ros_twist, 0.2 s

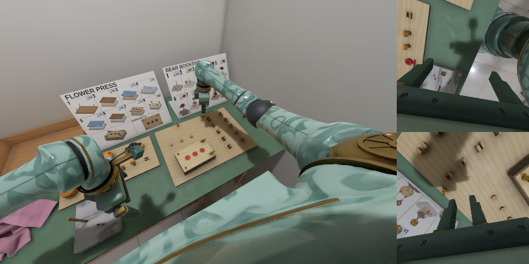R 569 -304 955, -1 -1 -100, -89 46 1, 26. L 286 102 1033, 0 0 -100, -100 -10 0, 110. Base. Camera 109 -35 1441, 54 -28 -79, -46 -89 0

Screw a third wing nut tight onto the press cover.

right_twist: {linear: {x: 0.158, y: -0.083, z: 0.038}, angular: {x: 0.00, y: 0.01, z: -0.15}}
right_gripper: {position: 0.026}
left_twist: {linear: {x: 0.000, y: 0.000, z: 0.000}, angular: {x: 0.00, y: 0.00, z: 0.00}}
left_gripper: {position: 0.110}
cmd_vel: {linear: {x: 0.000, y: 0.000}, angular: {z: 0.00}}
